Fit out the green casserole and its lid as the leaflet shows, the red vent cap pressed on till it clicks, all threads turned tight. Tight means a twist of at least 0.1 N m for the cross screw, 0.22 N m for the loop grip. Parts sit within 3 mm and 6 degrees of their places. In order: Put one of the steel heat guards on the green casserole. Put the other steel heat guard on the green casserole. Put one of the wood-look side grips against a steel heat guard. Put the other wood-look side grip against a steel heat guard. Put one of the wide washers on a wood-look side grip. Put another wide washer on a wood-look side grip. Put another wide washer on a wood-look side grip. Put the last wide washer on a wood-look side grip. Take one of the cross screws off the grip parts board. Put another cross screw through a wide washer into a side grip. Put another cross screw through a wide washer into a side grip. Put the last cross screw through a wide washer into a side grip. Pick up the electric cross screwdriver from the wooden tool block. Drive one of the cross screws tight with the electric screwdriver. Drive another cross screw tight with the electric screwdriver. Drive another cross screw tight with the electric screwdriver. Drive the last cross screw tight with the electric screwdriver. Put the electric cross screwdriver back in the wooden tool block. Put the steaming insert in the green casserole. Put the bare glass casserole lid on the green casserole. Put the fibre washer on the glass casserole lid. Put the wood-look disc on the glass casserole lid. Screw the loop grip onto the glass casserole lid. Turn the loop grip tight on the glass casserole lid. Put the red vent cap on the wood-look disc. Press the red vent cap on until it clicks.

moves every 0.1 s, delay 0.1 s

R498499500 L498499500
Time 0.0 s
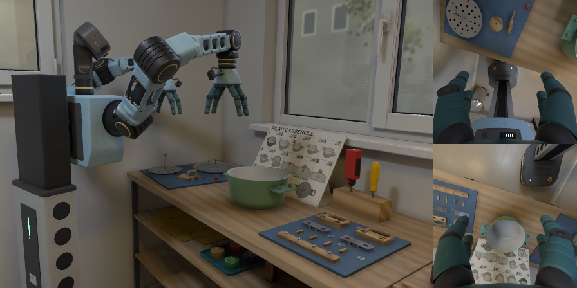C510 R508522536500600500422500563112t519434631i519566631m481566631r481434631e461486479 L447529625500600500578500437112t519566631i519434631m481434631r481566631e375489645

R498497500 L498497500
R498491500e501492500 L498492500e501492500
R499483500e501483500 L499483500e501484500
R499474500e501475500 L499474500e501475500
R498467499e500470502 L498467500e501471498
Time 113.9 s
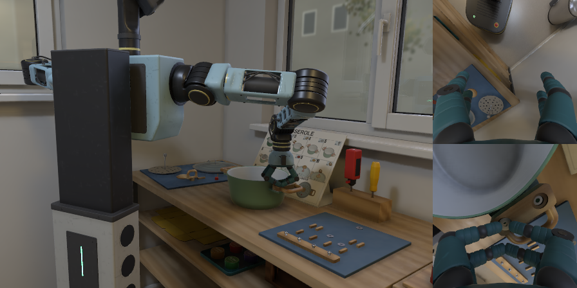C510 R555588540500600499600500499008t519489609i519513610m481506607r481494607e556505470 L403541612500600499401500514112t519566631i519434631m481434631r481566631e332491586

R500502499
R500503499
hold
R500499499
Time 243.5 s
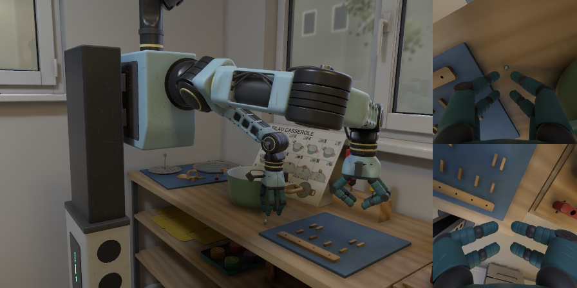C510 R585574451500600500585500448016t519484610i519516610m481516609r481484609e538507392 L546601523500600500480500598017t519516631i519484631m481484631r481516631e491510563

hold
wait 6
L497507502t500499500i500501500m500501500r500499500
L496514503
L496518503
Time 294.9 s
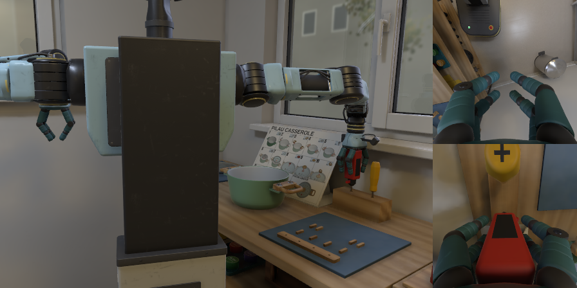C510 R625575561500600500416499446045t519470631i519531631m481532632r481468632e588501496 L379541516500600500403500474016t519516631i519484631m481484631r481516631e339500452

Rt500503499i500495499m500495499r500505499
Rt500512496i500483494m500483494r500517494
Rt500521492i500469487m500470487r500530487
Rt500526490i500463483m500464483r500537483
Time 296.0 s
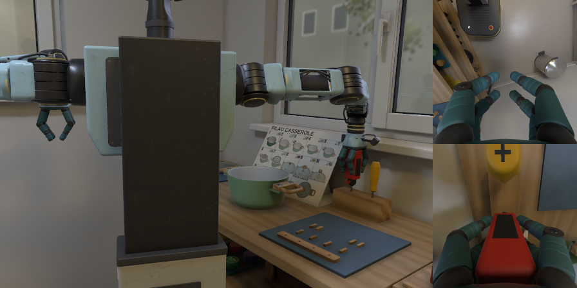C510 R625575561499600500416499446036t519474630i519526631m481525631r481474631e588501496 L379541516500600500403500474016t519516631i519484631m481484631r481516631e339500452

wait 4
R499492499
R499485498
R499474498
R499464498
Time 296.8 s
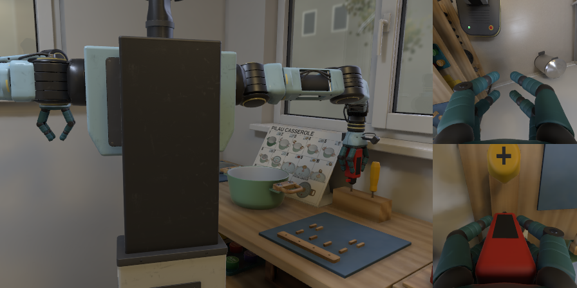C510 R625572561499600500416499446036t519474630i519526631m481525631r481474631e589500495 L379541516500600500403500474016t519516631i519484631m481484631r481516631e339500452

R499453499t500519494i500471488m500473489r500528489e502498492
R497449499t500522492i500467485m500469486r500532486
R490454502500498500500t499524491i500464483m500466484r500535484
R478463505500496500500
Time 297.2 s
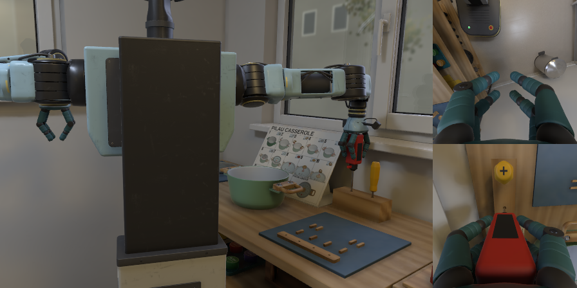C510 R624557561500600500416500446035t519474630i519526631m481525631r481474631e589499493 L379541516500600500403500474016t519516631i519484631m481484631r481516631e339500452

R459468513500492500500
R440471519500488500500t500524491
R426475524500485500500
R419480526499483500500
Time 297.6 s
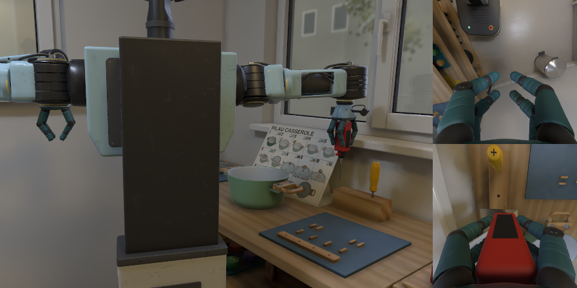C510 R609548567500600500422500437035t519474630i519526631m481525631r481474631e589498492 L379541516500600500403500474016t519516631i519484631m481484631r481516631e339500452

R417485531499483501500
R417489536499483501500
R418492540500483501500
R419493542500483501500e478507551 Le500501500
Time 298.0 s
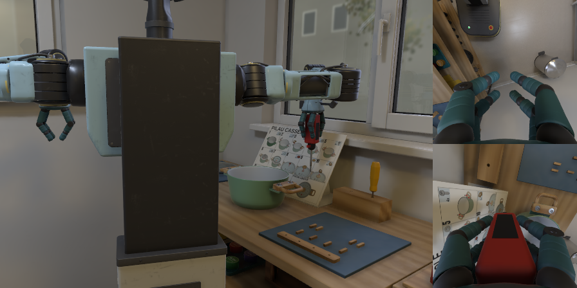C510 R583545578501600499435500424035t519474630i519526631m481525631r481474631e586500503 L379541516500600500403500474016t519516631i519484631m481484631r481516631e339500452

R421495543500483501500e473507553
R421496543500483501500e467505555 Le500499500
R421497543501483501500e460504556
R421497544501483500500
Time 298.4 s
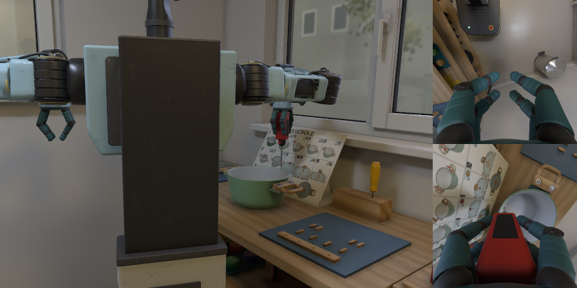C510 R558544593500600498451498413035t519474630i519526631m481525631r481474631e577503520 L379541516500600500403500474016t519516631i519484631m481484631r481516631e339500452

R422498543501483500500
R424498542501484500500
R435500535501486500500
R448500527501489500500
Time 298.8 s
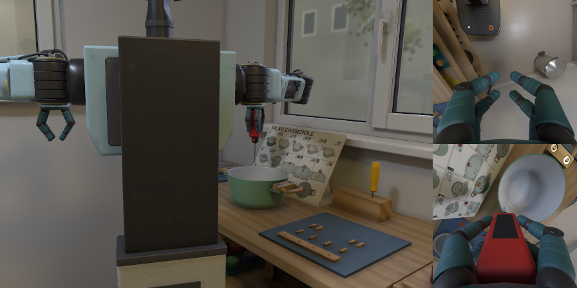C510 R534544607500600498467498406035t519474630i519526631m481525631r481474631e559503537 L379541516500600500403500474016t519516631i519484631m481484631r481516631e339500452

R468500516501493500500
hold
hold
hold
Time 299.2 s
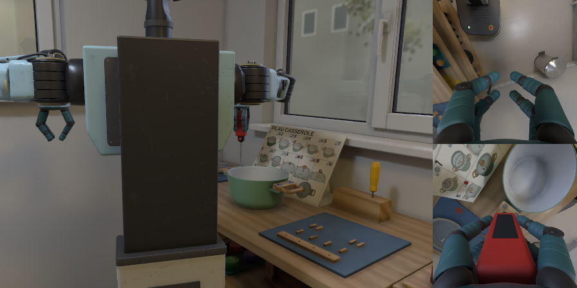C510 R526544612500600498473499404035t519474630i519526631m481525631r481474631e552502541 L379541516500600500403500474016t519516631i519484631m481484631r481516631e339500451

hold
hold
hold
hold
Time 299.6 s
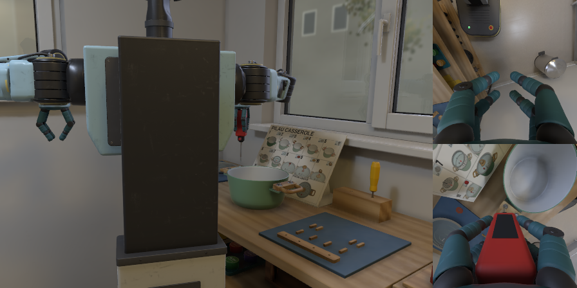C510 R526544612500600499473499404035t519474630i519526631m481525631r481474631e552502541 L379541516500600500403500474016t519516631i519484631m481484631r481516631e339500451

R499499498
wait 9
R499500498
R499502497
R498503497
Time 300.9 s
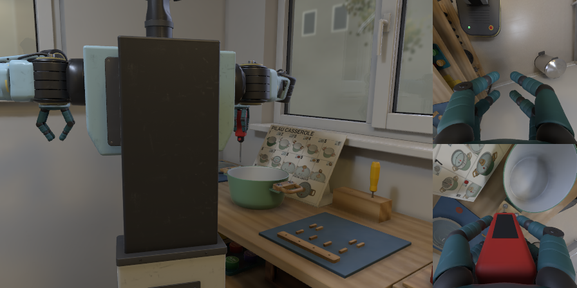C510 R526545612500600499473499404035t519474630i519526631m481525631r481474631e552502541 L379541516500600500403500474016t519516631i519484631m481484631r481516631e339500451

R498504497
R498504497
R498505497
R499505497
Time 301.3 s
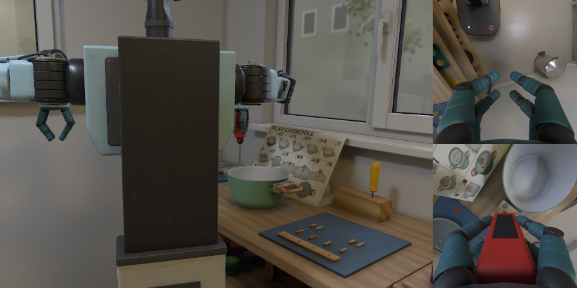C510 R525547611500600499473499404035t519474630i519526631m481525631r481474631e552503541 L379541516500600500403500474016t519516631i519484631m481484631r481516631e339500451

R499505498
R500503498
R500502498
hold
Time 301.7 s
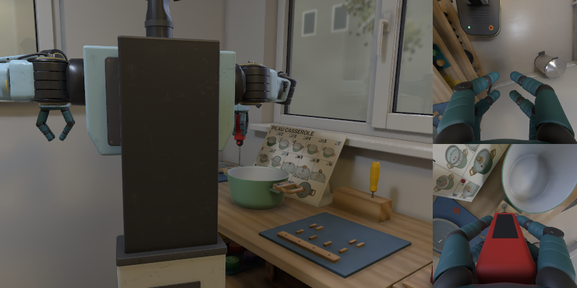C510 R525548611500600499473499404035t519474630i519526631m481525631r481474631e552504540 L379541516500600500403500474016t519516631i519484631m481484631r481516631e339500451

Ri501464482m501466484r501535484
R500498499
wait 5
R499499499
R499501499
R499503499
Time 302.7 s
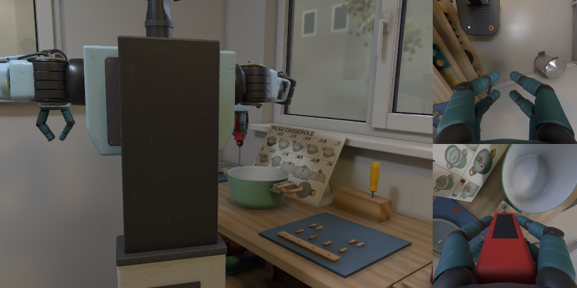C510 R525549611500600499473499404035t519474630i519526631m481525631r481474631e552504541 L379541515500600500403500474016t519516631i519484631m481484631r481516631e339500451

R500504498
Ri501464482m501467484r501535484
Ri501464483m501467485r501535484
hold
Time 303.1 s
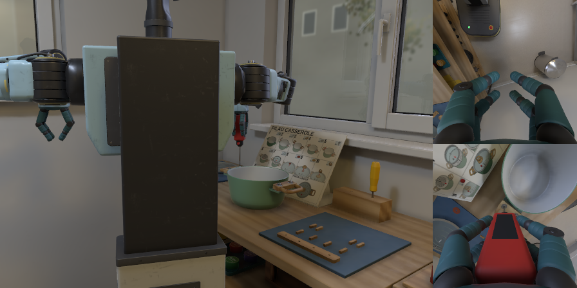C510 R525549611501600499473499404035t519474630i519526630m481525631r481474631e552504540 L379541515500600500403500474016t519516631i519484631m481484631r481516631e339500452

hold
Ri501464483m501467485r501535484
Ri501464483m501467485r501535484
Ri501464483m501467485r501535484
